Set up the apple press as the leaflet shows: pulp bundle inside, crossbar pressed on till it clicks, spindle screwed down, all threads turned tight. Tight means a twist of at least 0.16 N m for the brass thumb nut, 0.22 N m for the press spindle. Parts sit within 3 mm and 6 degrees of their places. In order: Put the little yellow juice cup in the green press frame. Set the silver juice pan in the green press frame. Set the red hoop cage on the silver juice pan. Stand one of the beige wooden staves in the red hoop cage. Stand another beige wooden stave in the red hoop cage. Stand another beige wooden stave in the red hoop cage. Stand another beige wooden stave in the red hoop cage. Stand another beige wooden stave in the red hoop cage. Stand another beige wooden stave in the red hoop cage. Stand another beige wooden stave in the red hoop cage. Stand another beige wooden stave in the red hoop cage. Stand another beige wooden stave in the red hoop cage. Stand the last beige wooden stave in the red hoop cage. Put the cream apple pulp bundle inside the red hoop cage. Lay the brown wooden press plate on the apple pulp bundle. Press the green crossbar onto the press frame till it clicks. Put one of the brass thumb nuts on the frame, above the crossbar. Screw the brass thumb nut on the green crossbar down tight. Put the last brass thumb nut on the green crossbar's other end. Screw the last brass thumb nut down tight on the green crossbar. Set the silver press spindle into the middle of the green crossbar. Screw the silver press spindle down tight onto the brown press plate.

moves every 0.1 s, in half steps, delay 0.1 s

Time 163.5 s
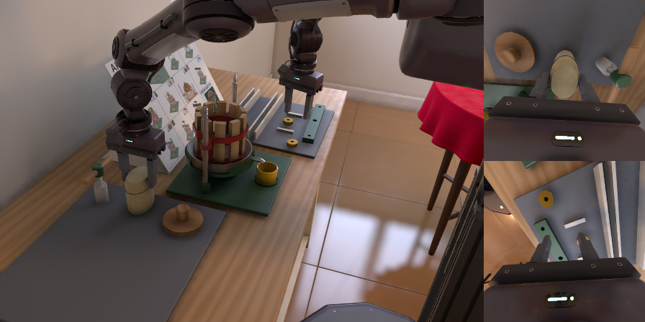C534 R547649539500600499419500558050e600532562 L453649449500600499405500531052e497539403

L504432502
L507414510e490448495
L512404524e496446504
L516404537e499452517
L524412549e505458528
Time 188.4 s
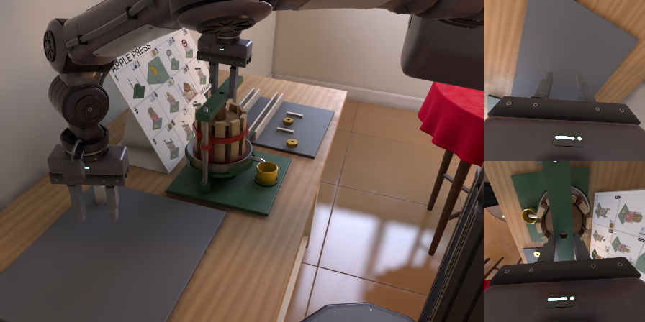C534 R496615490500600500404500530032e551516531 L448629396500600500400500497042e499522357

R504514502
R504508502
R504502502
R504496502e496494493
R503492500
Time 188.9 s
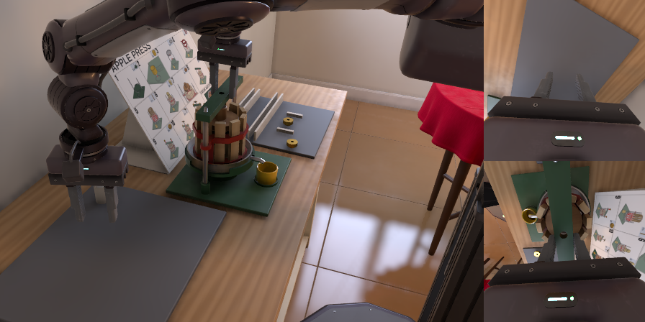C534 R496615490500600500404500530032e551516531 L447630396501600500400501497042e499522357

R503490500
R503488500
hold
hold
R506492500
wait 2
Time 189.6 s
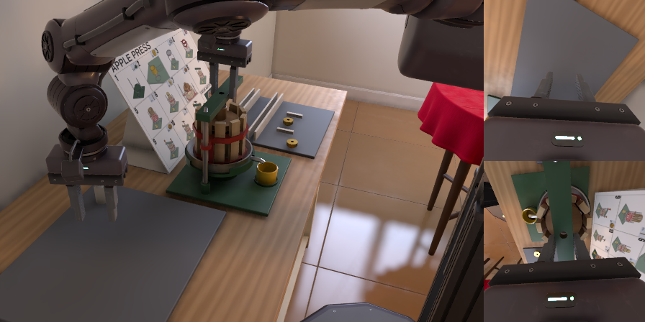C534 R496615490500600500404500530032e551515531 L447629396500600500400500497042e499522356

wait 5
R504498502500500500514
hold
hold
hold
hold
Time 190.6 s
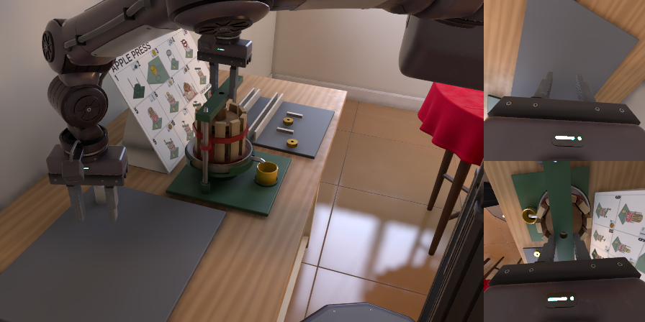C534 R496615490500600500404500530033e551516531 L447629396500600500400500497042e499522356

hold
R504496502
R503488500
R506476500500498500496
R517462503500492500500
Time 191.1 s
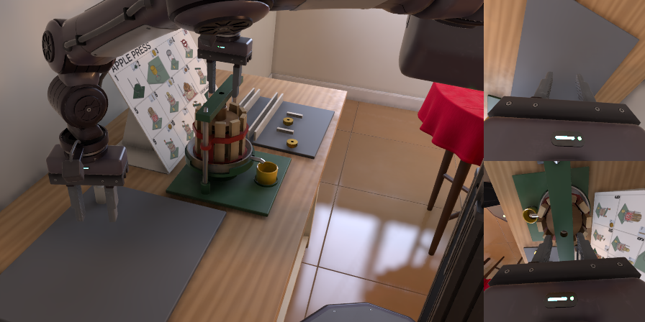C534 R496613490500600500404500529046e551515531 L447629396500600500400500497042e499522357

R532456508500486500500
R555472514500476500500
R571494521500468500500
R573510525500464500500
R567516528500464500500
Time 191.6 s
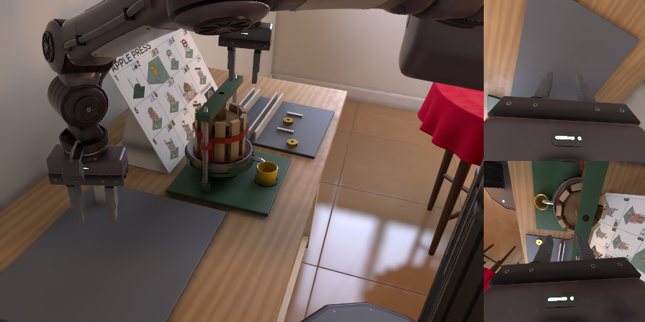C534 R509606494500600500400500508042e559510539 L447629396500600500400500497042e499522357

R563520529500464500500e536498532
R560524532501464499500e533496527
R558526536501464499500
R555528539499464499500
R550530541499464499500
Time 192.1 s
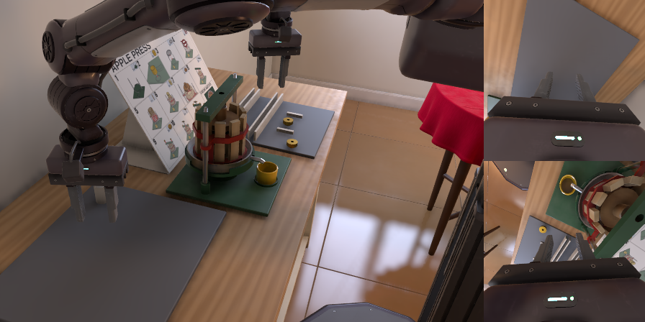C534 R525613502500600500404500473042e570509548 L447630396500600500400500497042e499522357

R545534545500464500500
R541534547500464500500e544526530
R538536549500464500500e546534528
R535538552500464500500e550536527
R531538553500464500500e549536523
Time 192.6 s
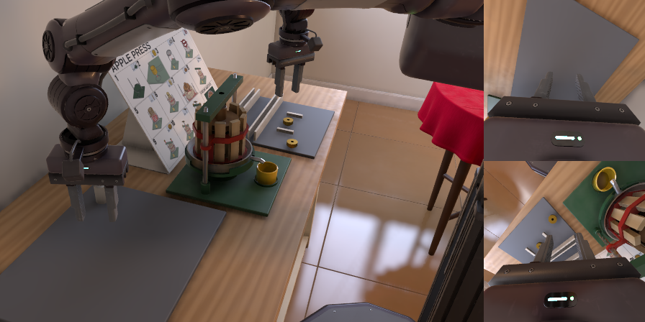C534 R536623515501600500419500441042e583515557 L447629396500600500400500497042e499522357

R526540557501464501500e543534517
R522542559501464501500e541530514
R519544561500464500500e538530511
R515546566500464500500e528524507
R512550568500464500500e516522502
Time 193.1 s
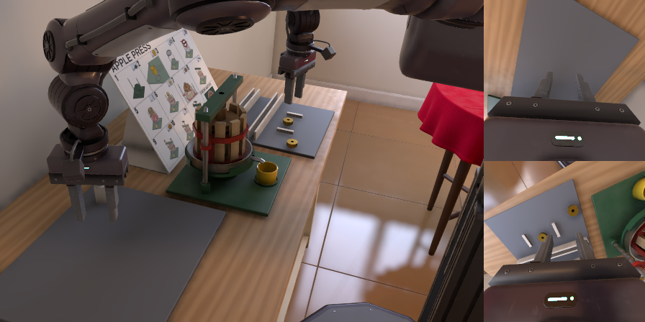C534 R542635532500600500444500417042e596524562 L448629396500600499400500497042e499522357

R508554570500464500500e511530500
R503558568501466501500e501528499
R502560561501468501500
R499556545500476500500
R499550528500486500500e488534493
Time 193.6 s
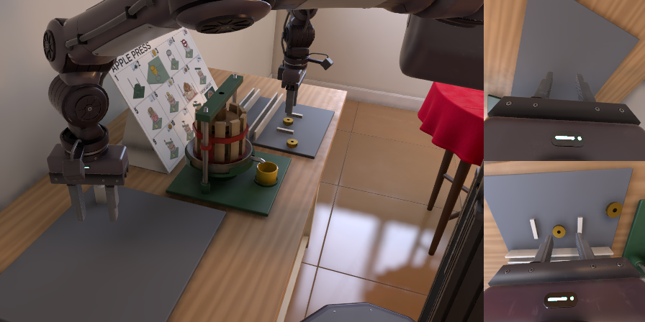C534 R543652550501600500473500404042e598531562 L448629396500600499400500497042e499522357

R500534511e495528494
R503516503
R501504499
hold
hold
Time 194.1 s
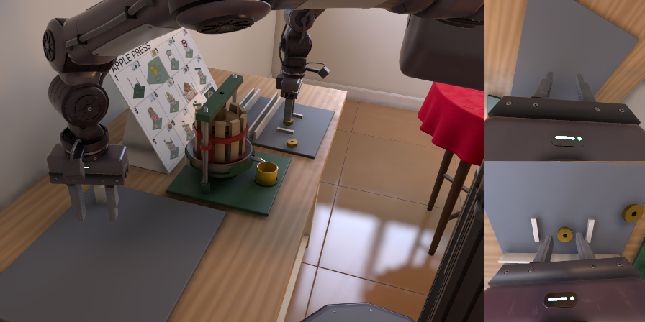C534 R543658553501600500476500403042e596536561 L448629396500600499400500497042e499522357

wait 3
R501498499
R500498497
hold
hold
R501502499
R503510500
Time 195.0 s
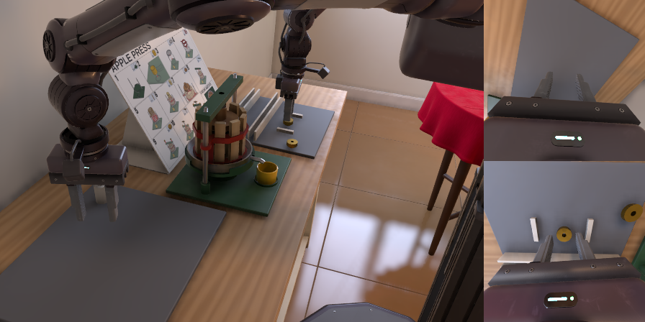C534 R543658552501600500476500403042e596536560 L447629396500600499400500497042e499522357

R504520499
R504522499
R504520499
R501512499500500503500
hold
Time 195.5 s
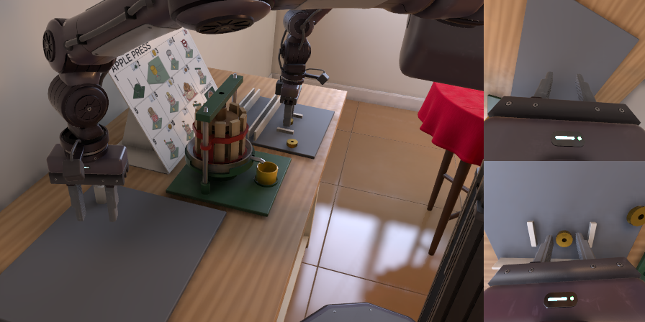C534 R543663552501600500476500403042e594539560 L447629396500600499400500497042e499522357

R503498500500500500500
R503498500500500500481
hold
hold
R501498499
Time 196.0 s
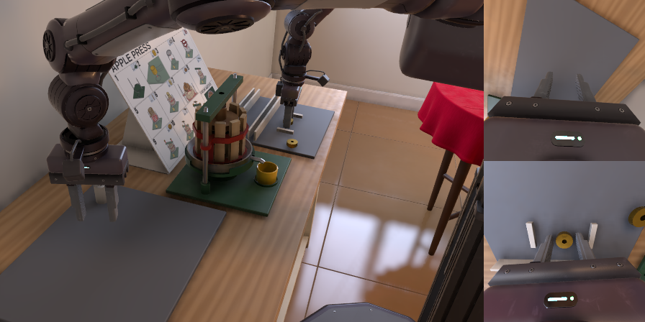C534 R543664552500600500476500403038e594539560 L447629396500600499400500497042e499522357

hold
hold
R501496499500500500493
R501490499
R501482499
R496462493500494500500
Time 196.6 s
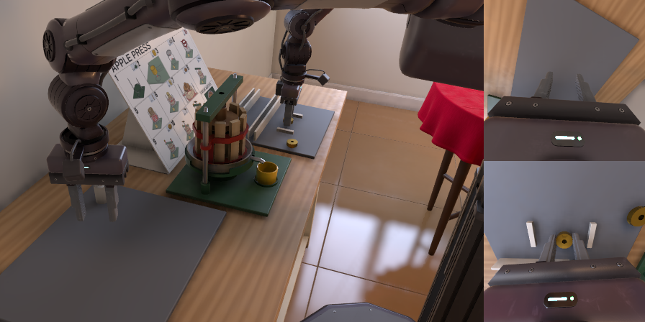C534 R543663552500600500477500403029e595539560 L447629396500600499400500497042e499522357

R488442484500488500500
R474430472500480500500
R466424464500474500500
R460422458500470500500
R458422455501466499500e463464493
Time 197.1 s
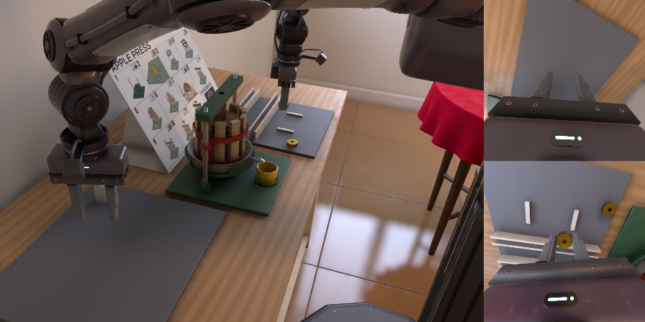C534 R536645546499600500494500400029e596532561 L447629396500600499400500497042e499522357

R456424453501466499500e454466489
R458428452499466499500e455468487
R459432453499466499500
R458434455500466500500
R458436452500466500500
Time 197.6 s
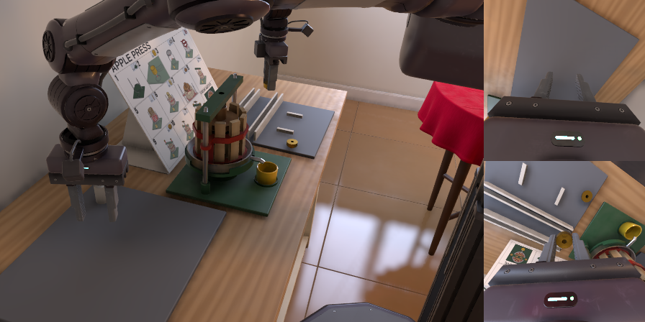C534 R524625533500600500527500404029e586523559 L447629396500600499400500497042e499522357

R458438452500466500500
R458440455500466500500
R458444455500466500500
R459448453500468500500e450468464
R460454455500468500500e450458459
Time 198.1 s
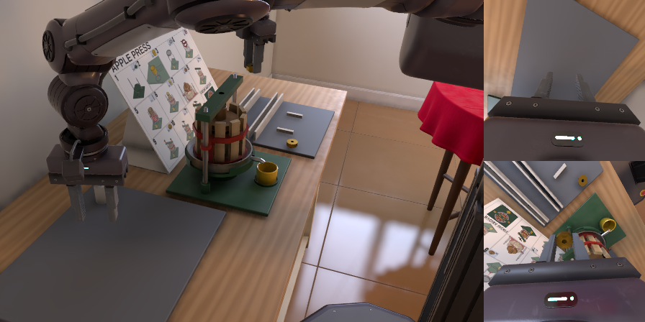C534 R511609520500600500557500418029e574515553 L447629396500600499400500497042e499522357

R462466459500470500500e457462460
R466480464499472501500
R480500475499480501500
R489516488500490500500
R497518497
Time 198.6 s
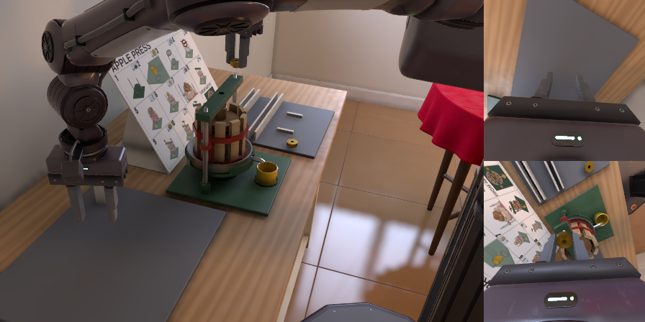C534 R502604510500600500575500434029e564508544 L447629396500600500400500497042e499522356

R503510500
R504504502499500501500
hold
hold
R503498500
hold
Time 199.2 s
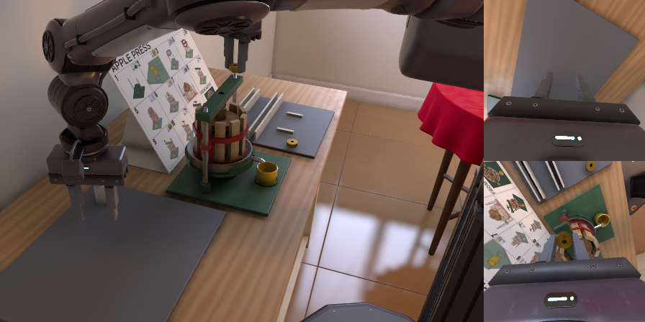C534 R502606510500600500575500434029e563509543 L447629396500600500400500497042e499522356

R503500500
R504502502
R504504502
R504506502
R504508502
R503510500
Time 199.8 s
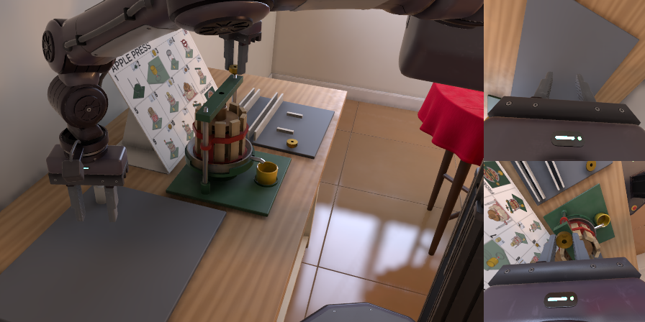C534 R502608510500600500575500434029e563510543 L447629396500600500400500497042e499522356

R503508500
R503504500
hold
hold
R501502499499546501500
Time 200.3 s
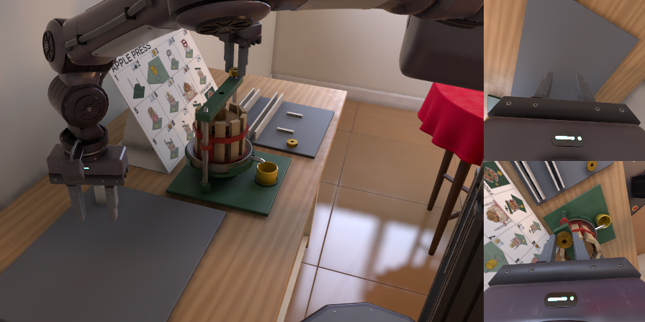C534 R502609511500600500575500434029e563511543 L447629396500600500400500497042e499522357

R501504499499592501500
R501504499499608501500e499518501
R501504499500610500500e496508498
R501502499499608499500
R501502499497608500500e497500497
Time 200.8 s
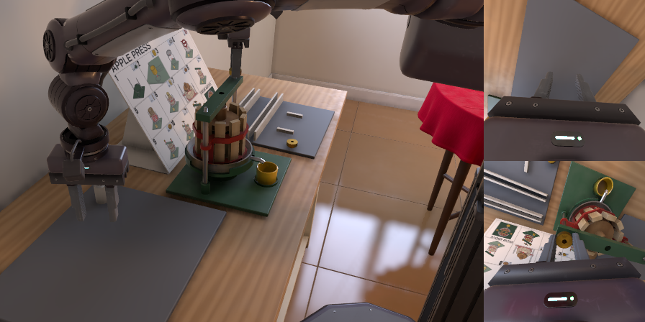C534 R502609511500600500499500400029e563514544 L447629396500600500400500497042e499522357

R501502499499610501500
R501502499500610500500e496498496
R501502499499608499500
R501502499500608500500e494506497
R501502499500610500500e494504497
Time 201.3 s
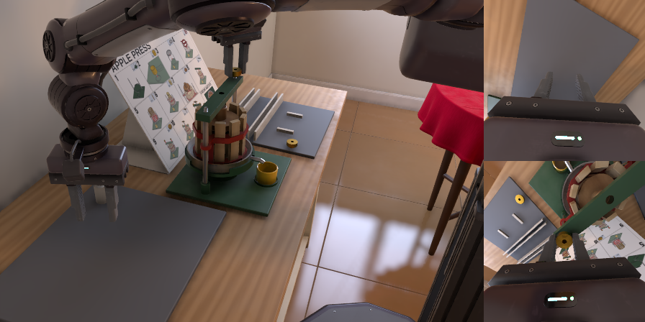C534 R502609511500600500414500450029e563514544 L447629396500600500400500497042e499522356

R501502499499608501500e496498496
R501502499499608501500e496500496
R501502499499610499500e495500494
R501502499499610499500e493506496
R501502499500608500500e496510498
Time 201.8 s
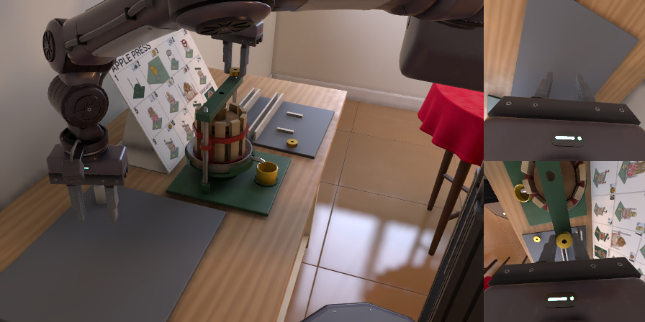C534 R502609511500600500413500549029e563513544 L448629396500600500400500497042e499522357

R501502499499608501500e497500497
R501502499497608500500e497502497
R501502499499608499500e494504497
R501502499500610500500e496510498
R501502499499610501500
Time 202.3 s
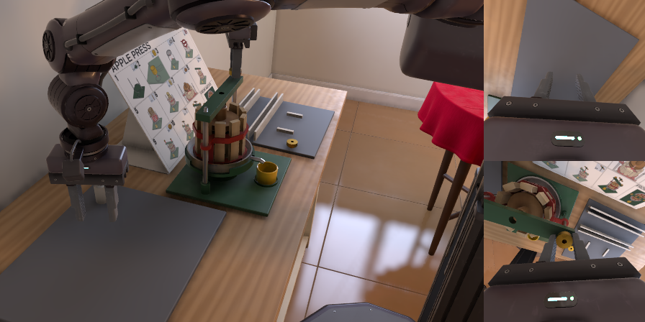C534 R502609511500600500498500600029e563514544 L447629396500600500400500497042e499522357

R501502499499600501500
R501502499499562501500
R501502499499522501500e497500497
hold
hold
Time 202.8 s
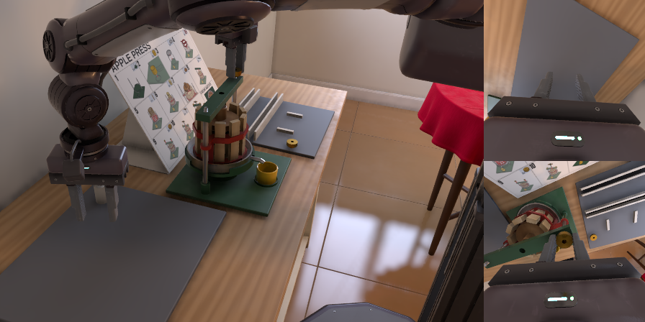C534 R502609511500600500554500584029e563517545 L448629396500600500400500497042e499522357

R503498500500500500500
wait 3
R503500500500500500510
R503500500500500500508
hold
hold
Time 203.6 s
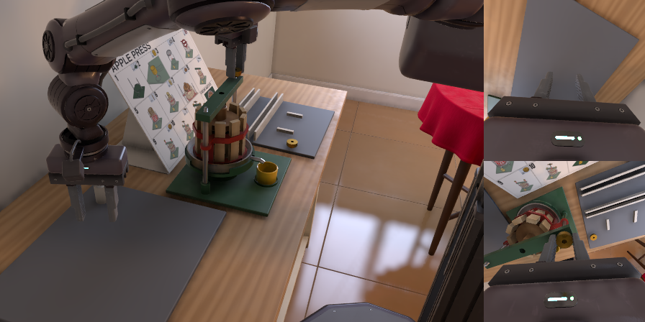C534 R502609511500600500555500584029e563517545 L447629396500600500400500497042e499522356

hold
hold
R503498500500496500500
R503500500499462501500
R503500500499422501500
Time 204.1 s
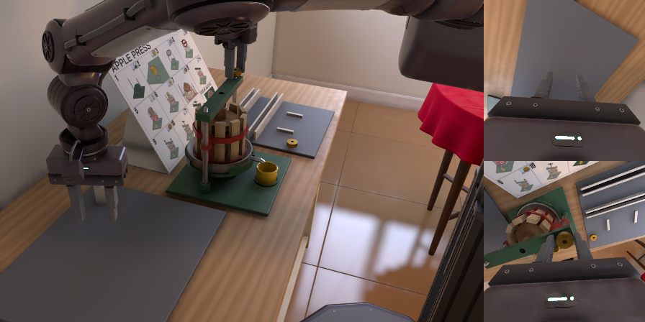C534 R502609510500600500553500585037e563517545 L447629396500600500400500497042e499522356

R503500500500402500500e493478490
R503500500500396500500
R503498500500396500500
R504498502501396501500
R503498503501396501500e493472487
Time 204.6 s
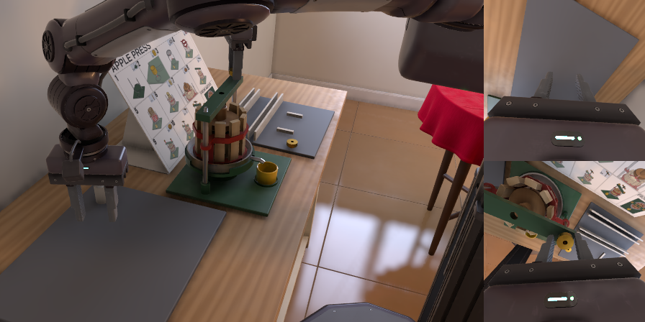C534 R502610510500600499468501595037e563512543 L447629396500600500400500497042e499522356

R503498500500396500500
R503498500500394500500
R503498500501394501500
R504498502501396501500
R503498503500396500500e495490491
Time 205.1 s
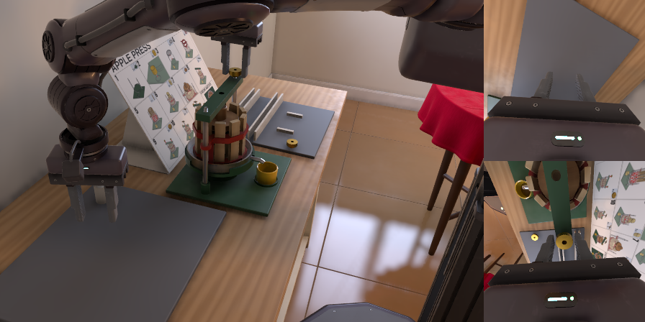C534 R502610510500600500403500522037e562505540 L447629396500600500400500497042e499522356

R501498501499396501500e496504498
R503498500499396501500
R504500502501396501500e496500496
R504498502501396501500e496502496
R503498500500396500500e497508500
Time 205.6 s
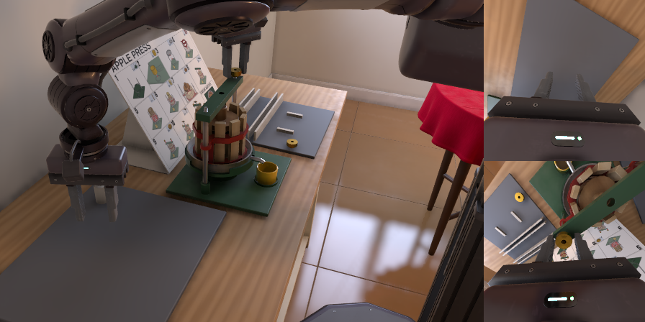C534 R502610510499600500429499430037e562503540 L447629396500600500400500497042e499522356

R503498500500396500500e496506498
R504500502500396500500e496504498
R504498502501396501500e496500496
R501498501501396501500e496500496
R503498500500396500500e496506498
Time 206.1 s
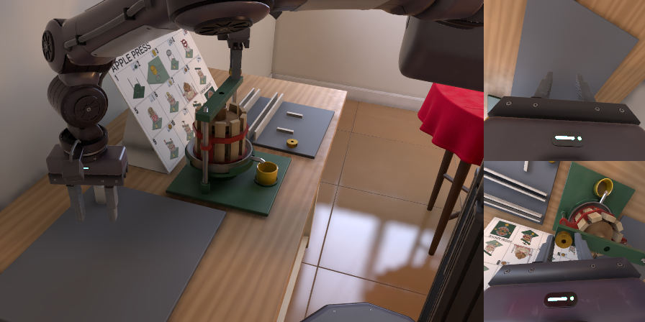C534 R502609510500600500521500402037e562504540 L447629396500600500400500497042e499522356

R503498500500396500500
R503498503500396500500e497500497
R503498500500394500500e497506500
R504500502500396500500e497508500
R504498502500396500500
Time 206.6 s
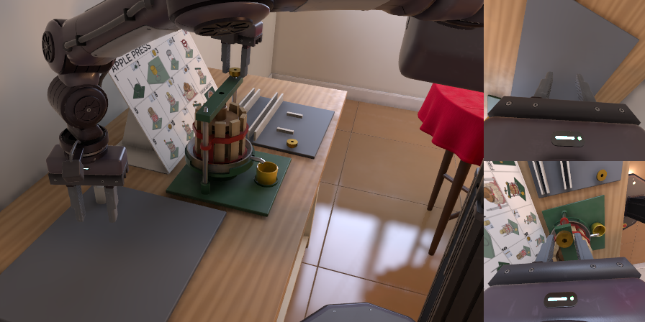C534 R502609510500600500594500466037e562503540 L447629396500600500400500497042e499522356

R504498502500398500500
R503498500499432501500
R503498500499474501500
hold
R504500502500500500486
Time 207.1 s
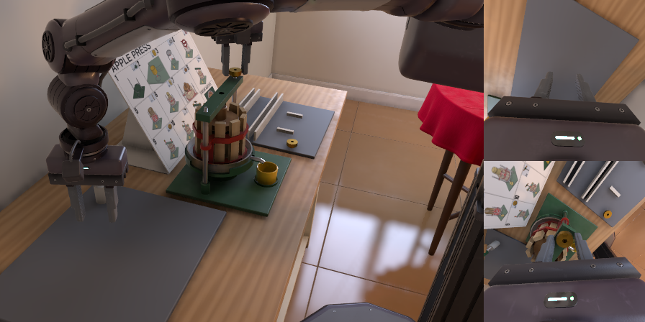C534 R502609510500600499593501536037e561501538 L447629396500600500400500497042e499522356

hold
R503498500
hold
R503498500500504500500
R503498500500538500500
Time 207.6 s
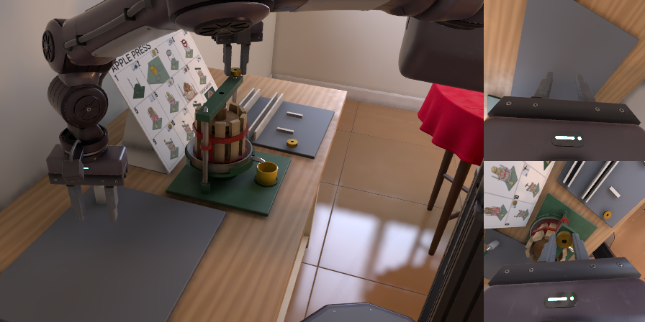C534 R502609510500600499593501536029e561501538 L447629396500600500400500497042e499522356

R503498500500578500493
R503498500500600500504
R503498500500606500500
R503498500499604499500
R503498500499604499500
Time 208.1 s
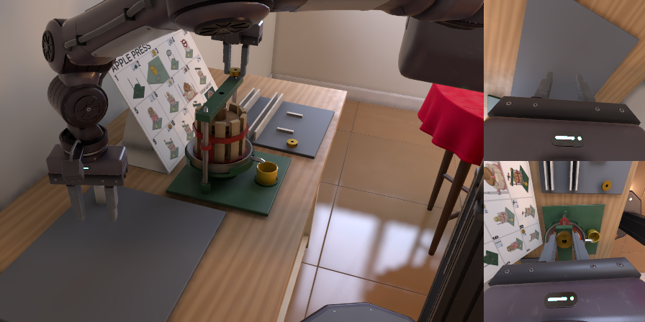C534 R502609510500600500594500466029e562506541 L447629396500600500400500497042e499522356

R503498500500606500500
R503498500500606500500
R503498500499604501500e497522503
R503498500499606501500
R503498500499606499500e496502496
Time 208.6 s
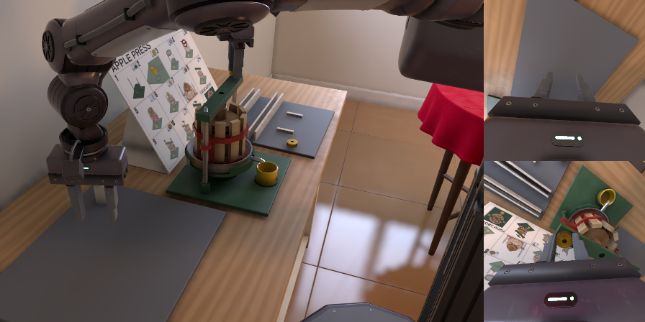C534 R502609511500600500521500402029e563513544 L447629396500600500400500497042e499522356

R503498500499604499500
R503498500500604500500e497500497
R503498500500606500500e494502497
R501498499500606500500e493500496
R501498499499606501500e496498496
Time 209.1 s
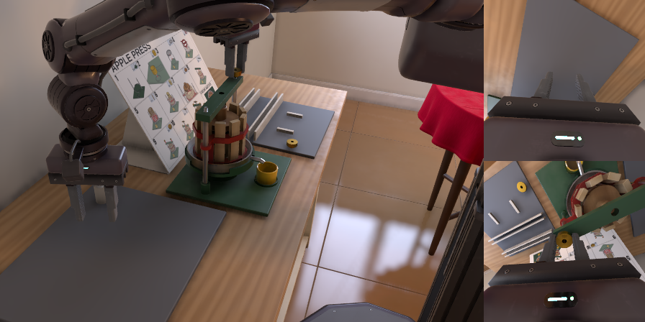C534 R502609511500600500428500431029e563514544 L447629396500600500400500497042e499522356

R501498499499606501500e496502496
R501498499499606499500e496500496
R501498499497604500500e497500497
R501498499500604500500e496504498
R501498499500606500500e496508498
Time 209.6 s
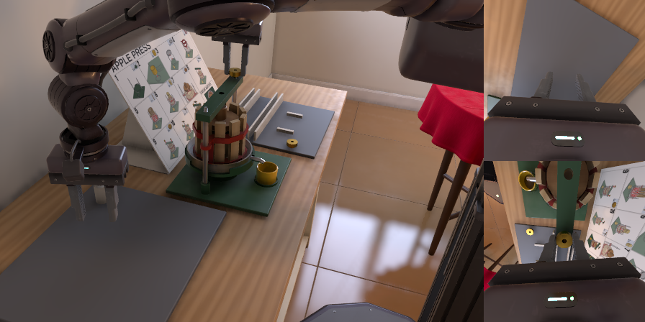C534 R502609511500600499403500524029e563513544 L447629396500600500400500497042e499522356

R501498499500606500500e496498496
R501498499499606501500e497502497
R501498499499606501500e497498497
R503498500499606499500
R503498500499604499500e496500496
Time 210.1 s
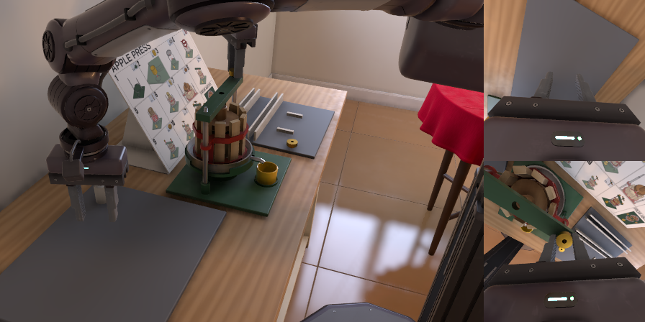C534 R502609511500600500470500595029e563513544 L447629396500600500400500497042e499522356

R501498499499604501500
R501498499499602501500e499512501
R501498499499570501500
R501498499499528501500
hold
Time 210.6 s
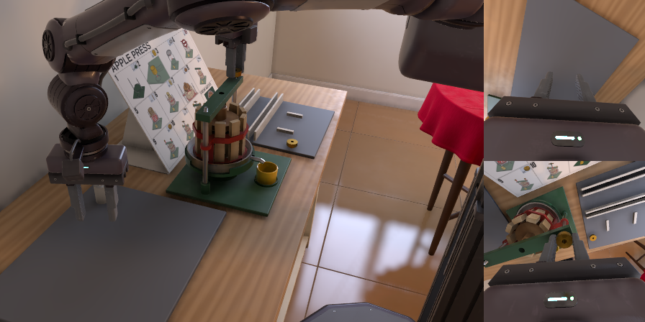C534 R502609511500600500556500583028e563515544 L447629396500600500400500497042e499522356

hold
R501498499499498501510
R501498499499498501508
hold
hold
hold
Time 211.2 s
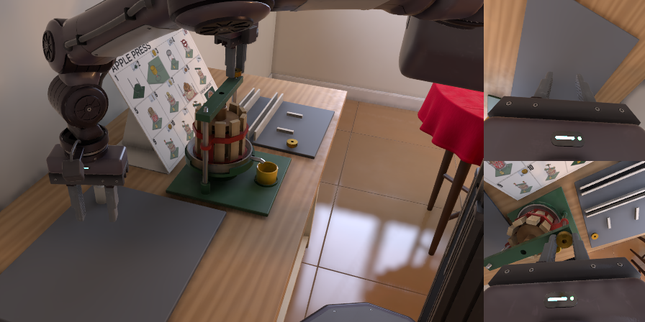C534 R502609510500600500558500582031e563515544 L447629396500600500400500497042e499522356

R504500502500500500500
R504500502500484500500
R504498502500442500500
R504498502500406500500e493480490
R504500502500396500500
